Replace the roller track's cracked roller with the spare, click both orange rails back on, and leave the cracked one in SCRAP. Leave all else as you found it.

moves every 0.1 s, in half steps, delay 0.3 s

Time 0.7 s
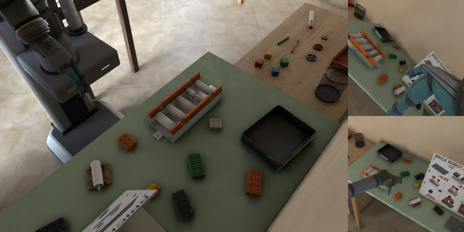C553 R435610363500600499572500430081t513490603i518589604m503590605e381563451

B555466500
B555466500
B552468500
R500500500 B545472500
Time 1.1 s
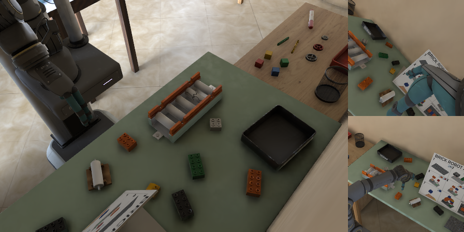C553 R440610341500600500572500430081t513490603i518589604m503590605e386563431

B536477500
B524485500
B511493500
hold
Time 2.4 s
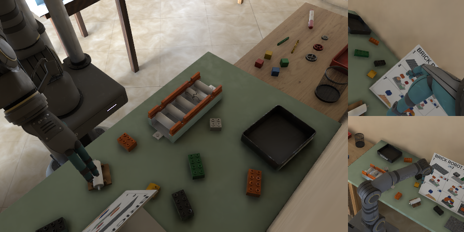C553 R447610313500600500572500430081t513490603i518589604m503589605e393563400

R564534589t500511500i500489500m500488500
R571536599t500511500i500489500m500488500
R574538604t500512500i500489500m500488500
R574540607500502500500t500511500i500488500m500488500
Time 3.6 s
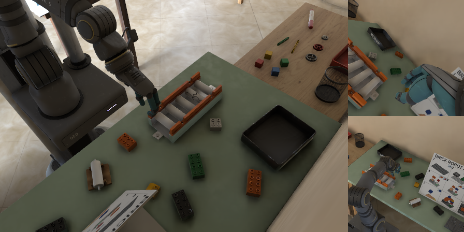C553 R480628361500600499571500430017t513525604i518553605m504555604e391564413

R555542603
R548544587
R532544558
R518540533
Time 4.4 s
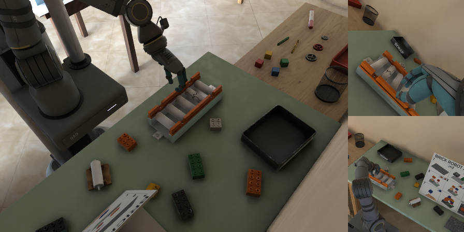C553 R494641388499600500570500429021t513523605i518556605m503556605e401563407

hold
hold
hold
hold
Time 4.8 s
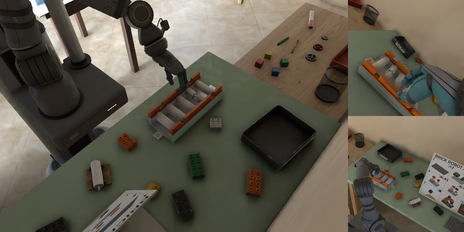C553 R494643388500600500570500429021t513523605i518556605m503556605e402563405

hold
R499500496
hold
R499500496
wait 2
R497514497
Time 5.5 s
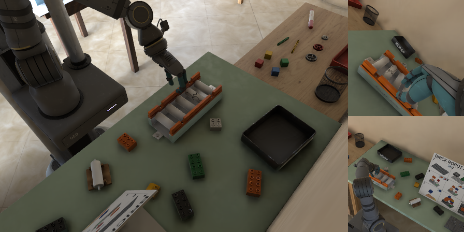C553 R494643388500600500570500429021t513523605i518556605m503556605e402563406

R494530497
R494542497
R499540499
R501528499
hold
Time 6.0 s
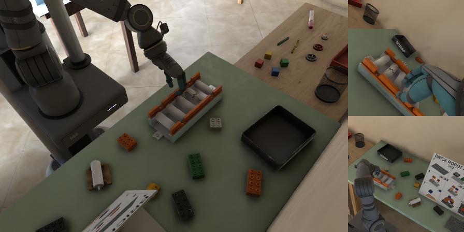C553 R493646387500600500570500429021t513523605i518556605m503556605e404563404

hold
hold
R499498499
hold
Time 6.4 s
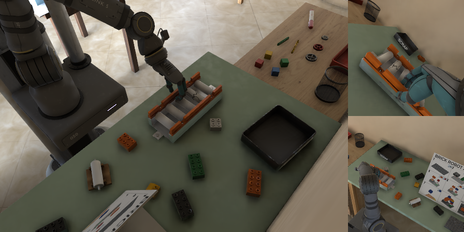C553 R494650387500600500570500429021t513523605i518556605m503556605e406563399

hold
hold
Rt500506500i500496500m500495500
hold
Rt500506500i500496500m500494500
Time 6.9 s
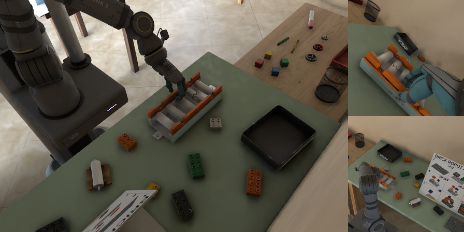C553 R493650387500600500570500429021t513523605i518556605m503556605e406563399

Rt500505500i500496500m500494500
Rt500505500i500496500m500494500
Rt500500499i500495500m500494500
Rt500499499i500495500m500499499
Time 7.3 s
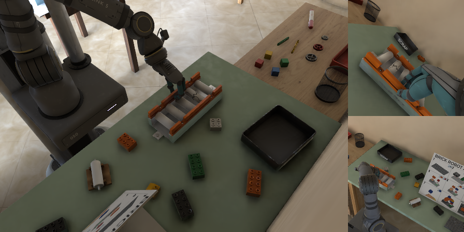C553 R493650388500600500570500429009t513529605i518551605m503550606e406563399

Ri500495500
Rt500501500i500498500m500498499
Rt502517494i499491495m500492497
Rt504532484i498481489m501487494
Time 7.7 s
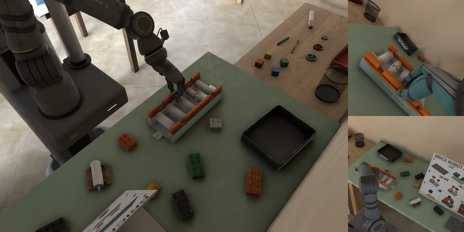C553 R494650387500600500570500429006t513528604i518547606m503547606e406563399

Rt506539475i498475484m501484491
R499496499
R500492500
R501488499
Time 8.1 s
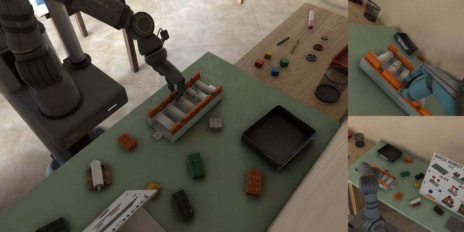C553 R493650387500600500570500429002t513531604i518545605m505546605e406563399

R501484499
R499482499e490500527
R499482499e488502531
R499482499e488502531
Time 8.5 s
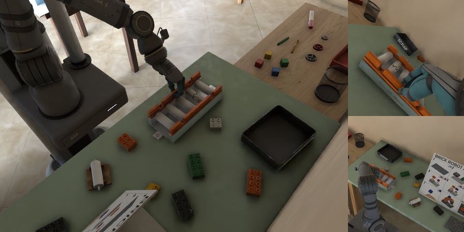C553 R494649387500600500570500429001t513532604i518545605m504546605e405563400

R500482497e491502523
R500484497e493500515
Re494500508
hold
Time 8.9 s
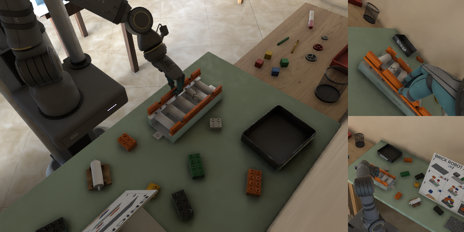C553 R494646388500600500570500429001t513532604i518545605m504546605e403563406

hold
hold
R499482501t504532482i498479488m500487493
R496468510t503525488i499484492m500490495
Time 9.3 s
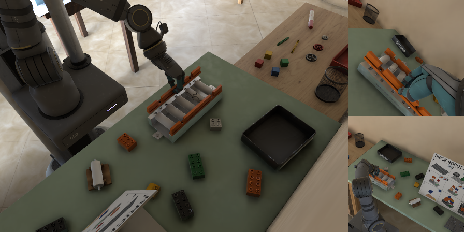C553 R493645387500600500570500429001t513532604i518545605m504546605e402563407

R487464538t502521491i499487494m500492496
R478476566t502518493i499489495m500493497
R473502579t501515494i500490496
R475530575t501514495i499491497m500494497
R482558551t501513495i500492497
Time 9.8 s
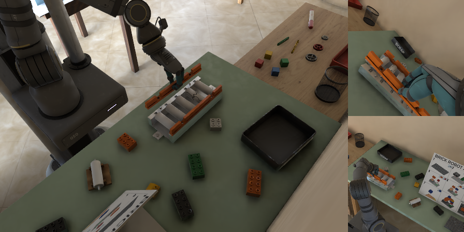C553 R493641389500600500570500429002t513531604i517546605m504546605e400564410

R491574525500498500500t501512496
R496578507i500493497m499495498
R500572500t500511496
R500556500500500500500
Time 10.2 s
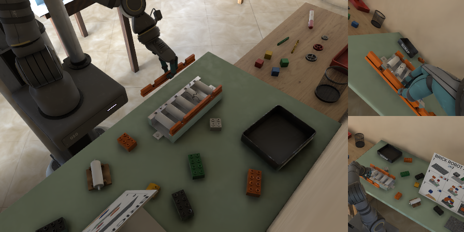C553 R489644402500600500570500429003t513530604i518546605m504546606e397565416

R500540497
R500522497i499494498m501496498
Rt500511497
hold
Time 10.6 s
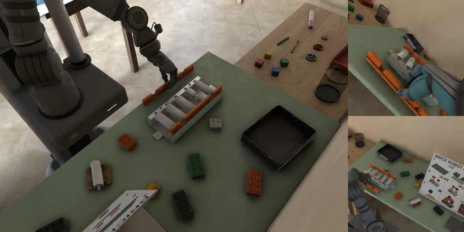C553 R489656403500600500571500429003t513530604i518546605m503546606e403566418

hold
hold
Rt500505498i500497499m500498499
Rt500500499i500499500m500499500
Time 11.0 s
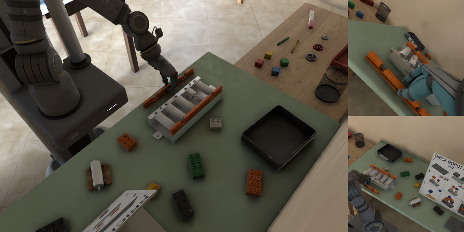C553 R489659403500600500571500429006t513528604i518547605m503546606e404567421

Rt500499500i500501500m500501500
Rt500499500i500502500m500502500
R499500499t500498500i500503500m500503500
Rt500498500i500503500m500503500
Rt500493500i500508500m500509500
Rt500496500
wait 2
R500490497
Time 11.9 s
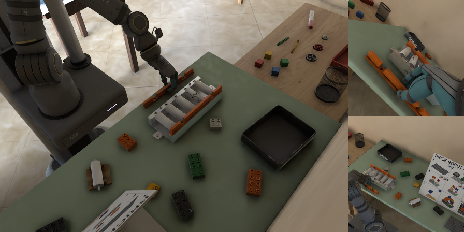C553 R488659403500600500571500429013t513525604i518551605m503551606e404567421

R500476497
R501454499
R500432497
R509418486
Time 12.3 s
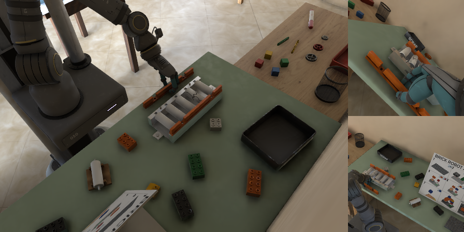C553 R488659403500600500571500429021t513523604i518556605m503557606e404567420

R520416464
R538432438
R552458416
R564482402
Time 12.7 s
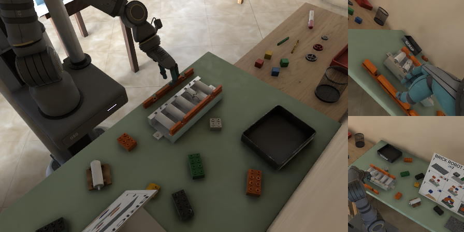C553 R489649403500600500571500429021t513523604i518556605m503557606e400565415

R569492396e567504345
R566500399
R558510413
R545526431
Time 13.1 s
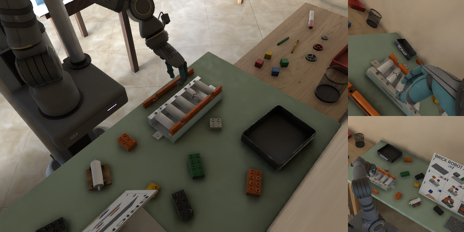C553 R498641389499600500571500429021t513523604i518556605m503557606e407563396

R530538454
R517544472
R509542486
R503532494
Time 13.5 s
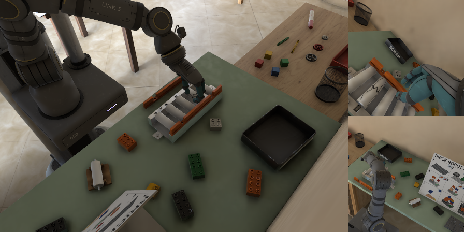C553 R507642376500600500571500429021t513523604i518556605m503557606e414566382

R500520497
hold
hold
hold
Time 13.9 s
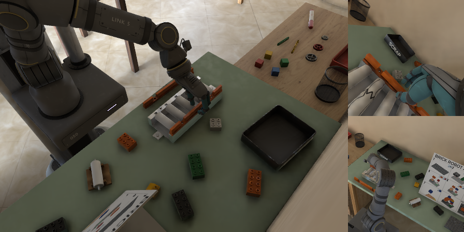C553 R509649372500600500571500429021t513523604i518556605m503557606e418569378

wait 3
R500498500
hold
hold
R499498499t500505500i500495500m500494499
hold
Ri500495500m500494500
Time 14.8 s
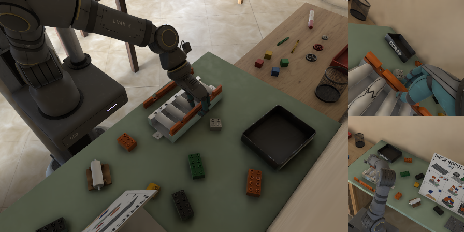C553 R509650372500600500571500429021t513523604i518556605m503557606e418569378

Rt500504500i500495500m500495500
Rt500504500i500495500m500495500
Rt500504500i500494500m500495500
Rt500504500i500494500m500499500
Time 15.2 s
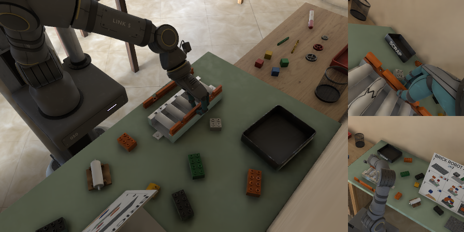C553 R509650372500600500571500429011t513527604i518551605m503550605e418569378

Rt500508498i499494498m500497499
Rt502523489i498485492m500492495
Rt505536478i498476485m501487492
R499498499t506538475i499474483m501486492
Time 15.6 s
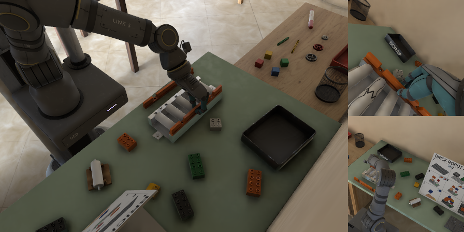C553 R509650372500600500571500429005t513529605i518547607m503548606e418569378

R499492499i501473484m501485492
R500488500
R500484500i498474484
R499478499
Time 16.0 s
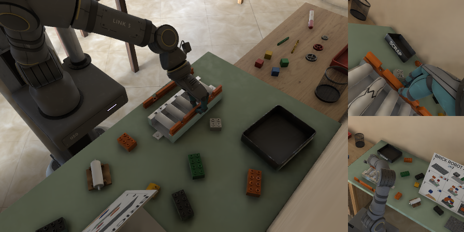C553 R509650372500600500571500429001t513532604i517546605m506546605e418569378

R499480499
R500480497
R500480500
R500484497
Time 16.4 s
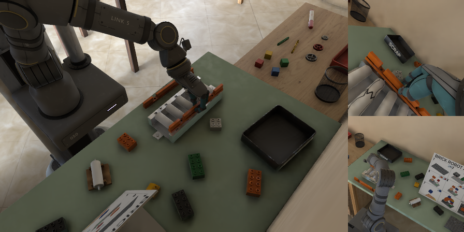C553 R509647372500600500571500429001t513532604i517546605m501546605e417569379

R499490499
hold
hold
hold
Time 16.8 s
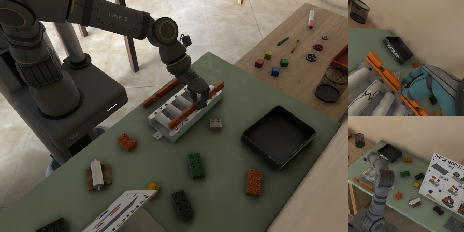C553 R509644372500600500571500429001t513532604i517546605m501546605e416568380

R504498507500490500500t504532481i498477487m503488493
R511498517500478500500t502526487i499482491m503491495e499504487
R517496529500466500500t501521491i499485493m502492496
R522496534500458500500t501518493i499487495m500493497
R524496539500454500500t501516494i500488495m499494497
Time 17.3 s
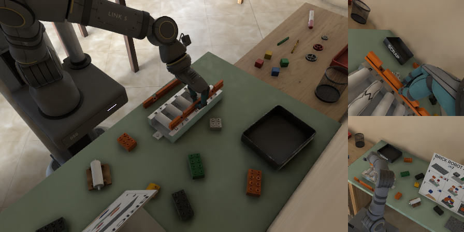C553 R509644373500600500573500431002t513532604i518546605m503546605e416568380

R525496540501452499500t500514495i500489496
R523496541501452499500t500513495i500491496m500495497
R524496539501452499500m500495498
R524498539500452500500t500512496i500492497
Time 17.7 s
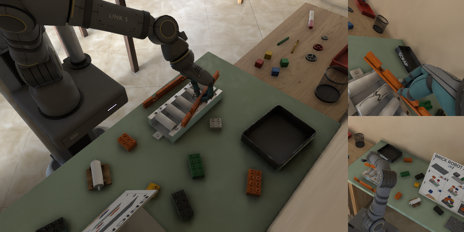C553 R513644380500600499589500454003t513531604i517546605m503546605e417569376

R525498540501452501500i499493497e520532452
R525498540501452501500m501495498e525536451
R525496540501452499500t501511496e526540452
R524496539501452499500e527542457
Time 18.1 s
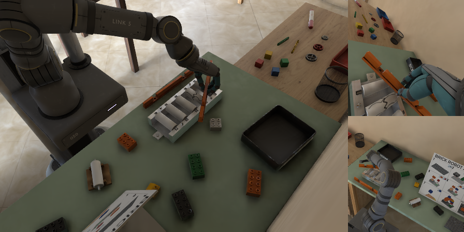C553 R517643386500600499597500477003t512530604i518546605m503547605e418572372

R522496540501452499500e532546461
R522496540500454500500i500493498m500496498e536548465
R524496539500452500500
R524496539500452500500
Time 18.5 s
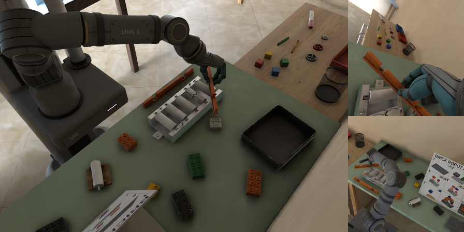C553 R521643393500600500600500505004t513530604i517546605m504547606e422578364

R524498539501452499500
R522498540501454499500
R523498541501452499500
R523502541500452500500
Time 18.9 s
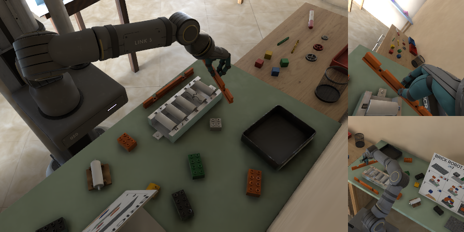C553 R526643400500600500594500535004t513530604i518546606m504547606e431589358

R524512539500454500500
R519534534500460500500
R514556526500468500500
R508570514
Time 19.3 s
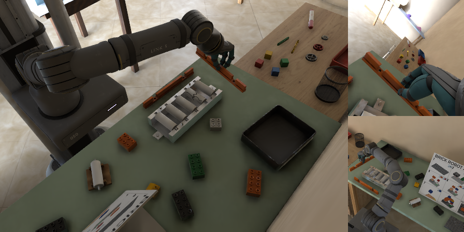C553 R530643407500600500582500557004t513530604i518546606m504547606e437595357

R504570507501492499500e514536495
R500556500e507530490
R499540499
R499520499
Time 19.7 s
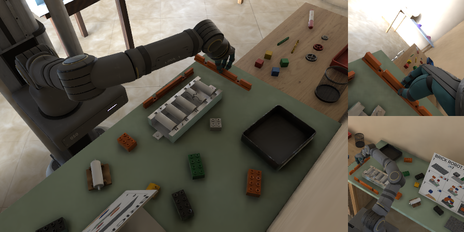C553 R532652411500600500571500570004t513530604i518546606m504547606e444603359

R499508499500500500500
hold
hold
hold
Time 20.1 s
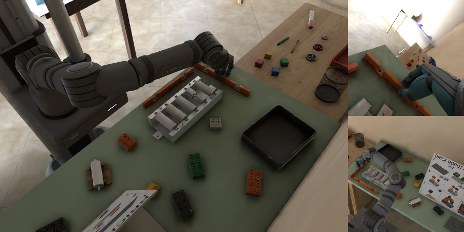C553 R532659411500600500571500571004t513530604i518546606m504547605e444608358

Rt500505499i500497499m500498499
Rt500501500i500499500m500499500
Rt500499500i500501500m500501500
Rt500499500i500502500m500502500
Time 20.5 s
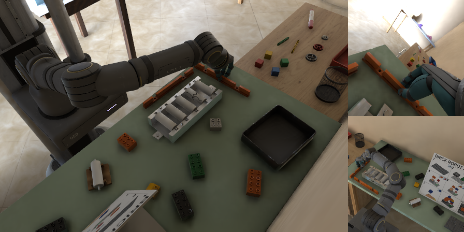C553 R532659411500600500571500571004t513530604i518546606m504547605e444608358

Rt500498500i500503500m500503500
Rt500497500i500503500m500503500
Rt500492500i500510500m500509500
Rt500491500i500511500m500510500
Rt500494500
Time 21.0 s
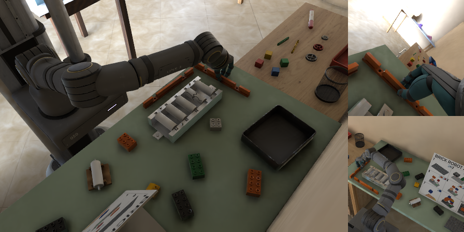C553 R532659411500600500571500571008t513528605i518548606m504549606e444608358

hold
hold
hold
hold
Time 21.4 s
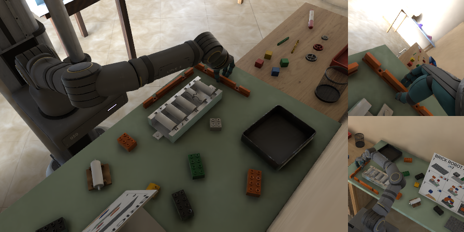C553 R532659411500600500571500571026t512520605i518559606m504559606e444608358

hold
R499490499
R499476499
R496452496
R490430490
R473426473
R450438448
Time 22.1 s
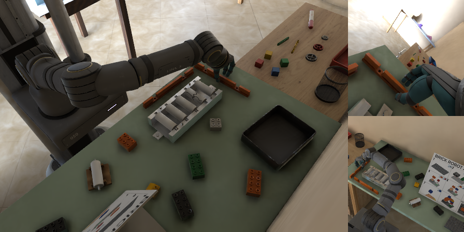C553 R532658411500600500571500571028t512519605i518560606m504560606e444607358

R427462425e424480442
R415480413e410490434
R412494413e407500437
R419498420
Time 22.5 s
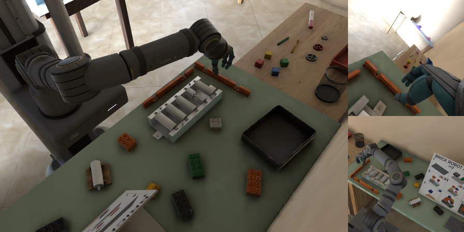C553 R527646406501600500571500571028t512519605i518560606m504560606e436601353

R434506435
R457516456
R476522476
hold
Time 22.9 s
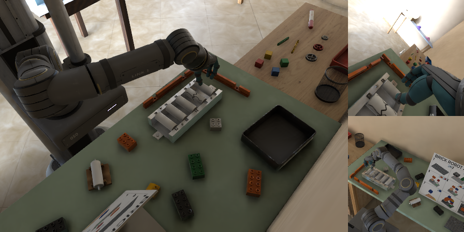C553 R513644392501600500571499570028t512519605i518560606m504560606e421601344

hold
hold
hold
R499510499
